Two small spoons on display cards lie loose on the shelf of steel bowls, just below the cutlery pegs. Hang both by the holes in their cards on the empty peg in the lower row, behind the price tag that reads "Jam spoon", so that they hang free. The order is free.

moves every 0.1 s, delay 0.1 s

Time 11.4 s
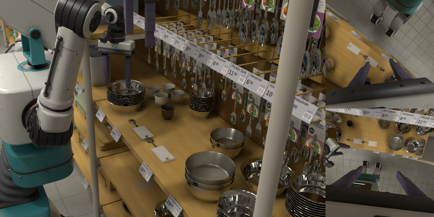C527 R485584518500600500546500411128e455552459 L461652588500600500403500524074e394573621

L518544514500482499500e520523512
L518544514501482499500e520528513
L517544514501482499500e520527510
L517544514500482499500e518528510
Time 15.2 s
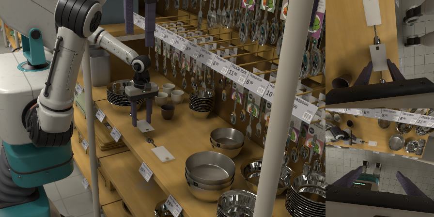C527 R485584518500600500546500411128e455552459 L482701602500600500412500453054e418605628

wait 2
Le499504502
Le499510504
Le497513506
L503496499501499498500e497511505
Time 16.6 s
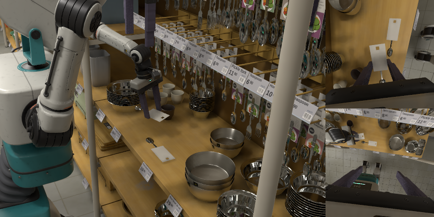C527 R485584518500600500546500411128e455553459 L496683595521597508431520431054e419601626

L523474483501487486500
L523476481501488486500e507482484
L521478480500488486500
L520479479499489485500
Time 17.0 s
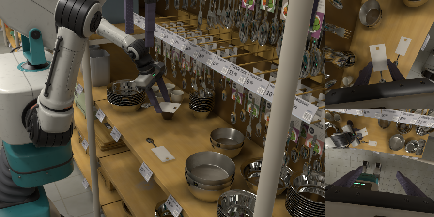C527 R485584518500600500546500411128e455552459 L506672587538591515452534419054e421594620

L520480478499490484500
L519482477499491483500
L519483476499492483500
L518485476499492483500
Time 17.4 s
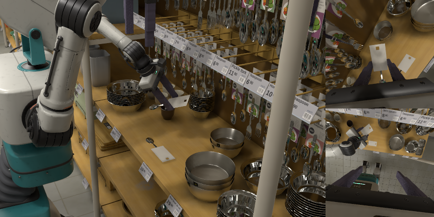C527 R485584518500600500546500411128e455552459 L515663577556580522474542413054e425589613

L517485477498492483500
L516484477497493483500
L516484478496493483500e512498479
L515485478495493483500
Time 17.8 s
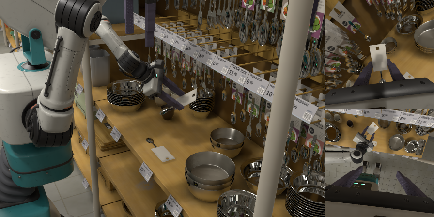C527 R485584518500600500546500411128e455552459 L523656566572564527496543410054e431587604

L514484480495494483500
L513484481494495484500
L512485482494496484500e510501481
L511486483494496483500e509500479
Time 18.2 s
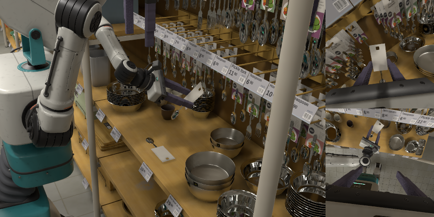C527 R485584518500600500546500411128e455553459 L529649557583547530514534407054e436588596

L511485484493496483500
L510486485492497484500
L510486485492497484500
L509486486493497484500
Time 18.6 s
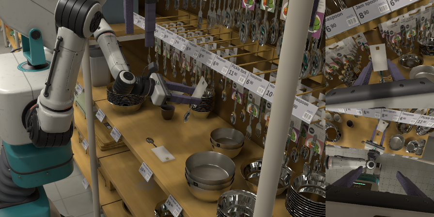C527 R485584518500600500546500411128e455553459 L534643550591528531527518405054e440590588

L509486487494497485500
L506489490495497488500
L504493493496498492500
L504496497498499496500
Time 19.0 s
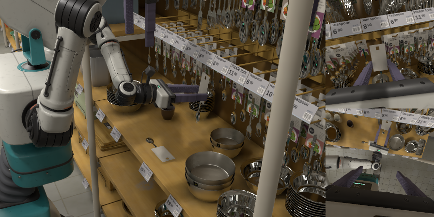C527 R485584518500600500546500411128e455553459 L537637544594511533533502406054e444595581

L504499501
L503500502
hold
hold
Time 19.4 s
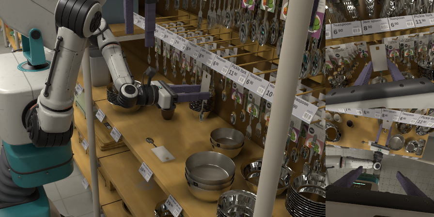C527 R485584518500600500546500411128e455553459 L539636544594508534534499406054e445596580

L502494499
L505489499500500499500
L507487501e497493498
L507488503
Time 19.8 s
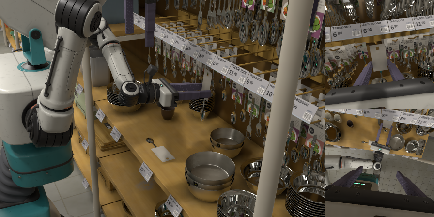C527 R485584518500600500546500411128e455553459 L540633543594508534534499406054e445596580

L507491503
L507496504
L507499504
L507501504
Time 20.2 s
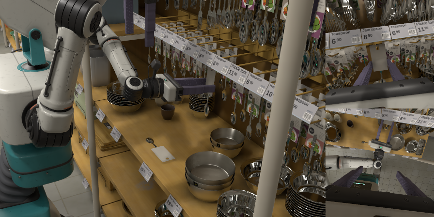C527 R485584518500600500546500411128e455553459 L543630545594507534534499406054e444594580

L508503504
L510504505
L513503507501500499500
L517502509
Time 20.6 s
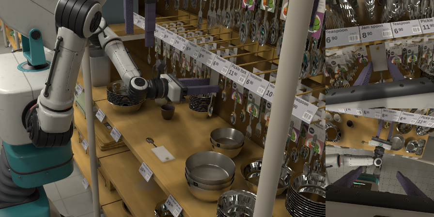C527 R485584518500600500546500411128e455553459 L547631547594507534534499406054e445596580

L519501510501501498500
L520500511501501497500
L520501511501500496500
L518502509501500497500e504508495
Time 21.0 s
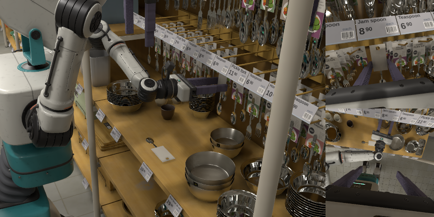C527 R485584518500600500546500411128e455553459 L555631551594504534534499406054e446600581

L511501505501500498500
hold
L499500500
hold
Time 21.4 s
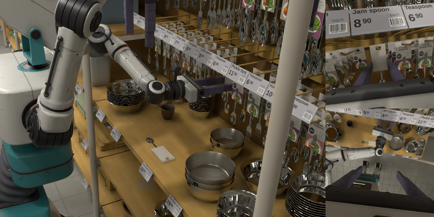C527 R485584518500600500546500411128e455553459 L561632554594500534534499406054e448602579

L500500500500500500510
L500500500500500500509
hold
L500500500
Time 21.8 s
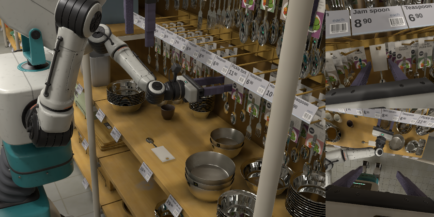C527 R485584518500600500546500411128e455553459 L560632554594500534534499406064e448602579

L499500499
L493500496499500501500
L485500492499500502500
L472501486498500504500
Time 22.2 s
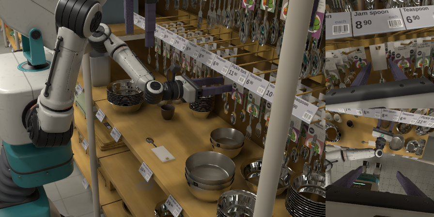C527 R485584518500600500546500411128e455553459 L558632552594502534534499406063e447602580

L462503481498500506500
L460506481500500510500e492481502
L464511486502501514500e491481502
L477514495505502516500
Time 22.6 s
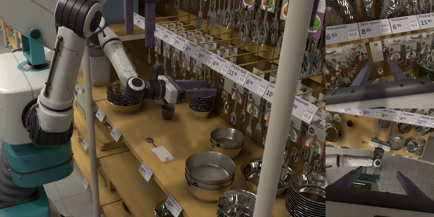C527 R485584518500600500546500411128e455552459 L542634545593513533533502406063e445595581

L489516502507503516500
L494517506508503516500
L494517507507503517500
L494516507507503517500
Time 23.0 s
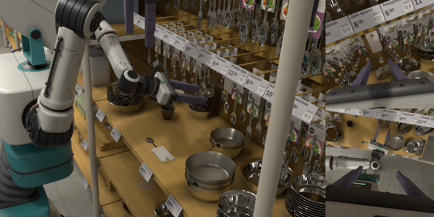C527 R485584518500600500546500411128e455553459 L537641546589532532526520406063e442590584

L494516508507504516500
L494517507506505516500
L493517508505505517500
L492516509505506517500
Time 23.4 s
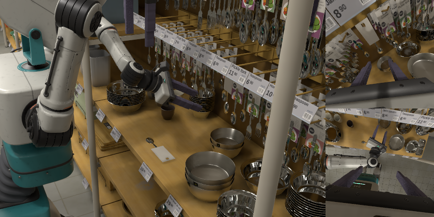C527 R485584518500600500546500411128e455553459 L534648549581551530513535407063e440589587

L492516508505507516500
L492517509504507516500
L492517509503507517511
L491517510502507516500
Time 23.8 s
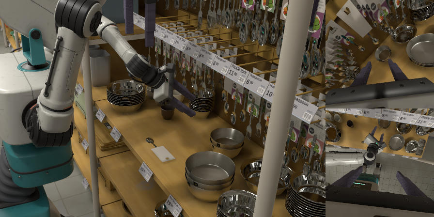C527 R485584518500600500546500411128e455553459 L530656553569568527494542409063e439590591

L490517510501508516500
L489517509501509516500
L489518509501509516500
L489519509501509515500
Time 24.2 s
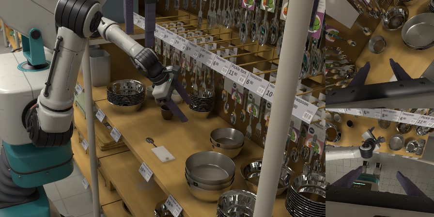C527 R485584518500600500546500411128e455553459 L526663557553582520472540413074e439593596

L488521508501510515500
L486523507500511514500
L486525507500512513500
L485526506500512513500
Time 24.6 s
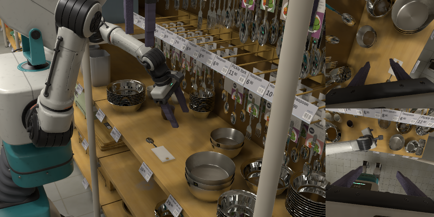C527 R485584518500600500546500411128e455553459 L520673561536592514450532419074e440599600

L484527505499512513500
L484529503499513512500
L483530502499514511500
L482531502498514510500
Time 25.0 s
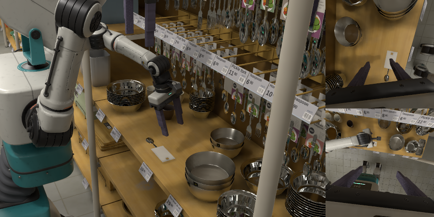C527 R485584518500600500546500411128e455553459 L513686563520598507430519431074e441606603

L482532502498513510500e501517505
L483532502498513510500e502516502
L484529501498513509500
L488521501499509507500
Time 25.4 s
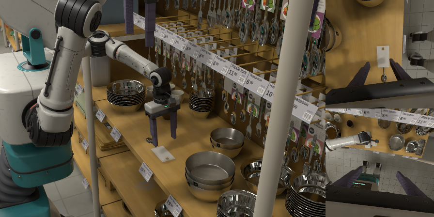C527 R485584518500600500546500411128e455552459 L505700564506600501416506447074e442614605

L492514501499505504500
L496507500499503502500
hold
hold
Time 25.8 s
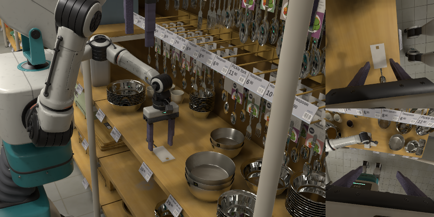C527 R485584518500600500546500411128e455552459 L502705564500600500411500454074e442619605

hold
hold
L500505500
L500510500
L500512500
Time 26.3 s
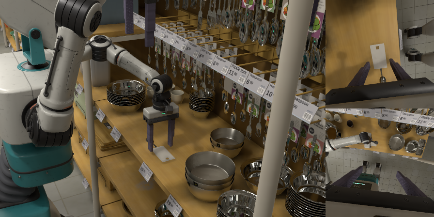C527 R485584518500600500546500411128e455552459 L502706564500600500411500454074e442619605

L501511500501499500500
L500507500
L500502500500500500500
hold
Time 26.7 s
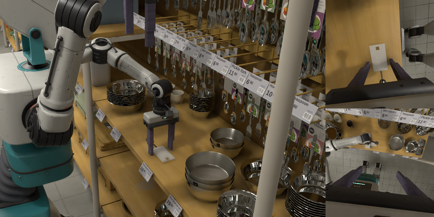C527 R485584518500600500546500411128e455552459 L502710564500600501412500453074e443622604

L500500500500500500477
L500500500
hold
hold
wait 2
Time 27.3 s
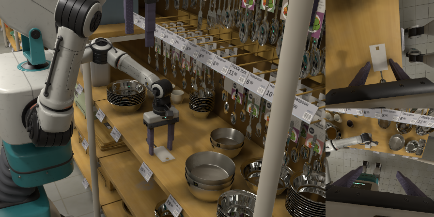C527 R485584518500600500546500411128e455552459 L502710564500600500412500453060e443622604

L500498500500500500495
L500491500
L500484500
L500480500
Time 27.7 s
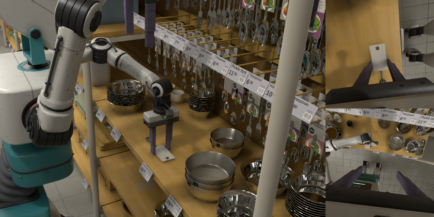C527 R485584518500600500546500411128e455552459 L502709564500600500412500453054e443621604

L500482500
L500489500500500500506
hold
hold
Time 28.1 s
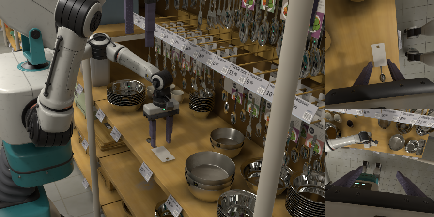C527 R485584518500600500546500411128e455552459 L502701564500600500412500453050e442617605

hold
hold
hold
L500500500500500500523
hold
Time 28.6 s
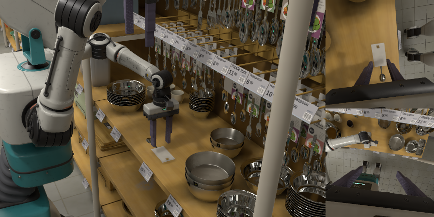C527 R485584518500600500546500411128e455552459 L502701564500600500412500453051e442617605

hold
hold
L500501500
L500505500
L500510499
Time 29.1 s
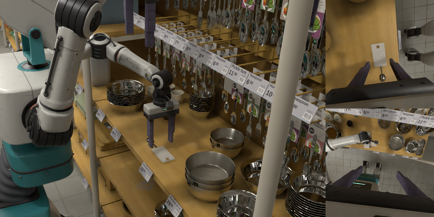C527 R485584518500600500546500411128e455552459 L502701564500600500412500453074e442617605

L500515499500501500500
L500517499
L500515500
L500511500
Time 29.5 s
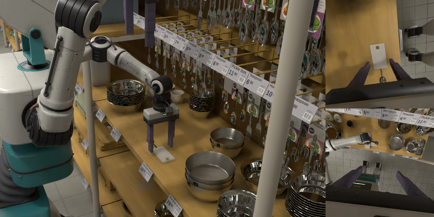C527 R485584518500600500546500411128e455552459 L502707563500600500411500454074e443620604

hold
L500501500
L500500500500500500477
hold
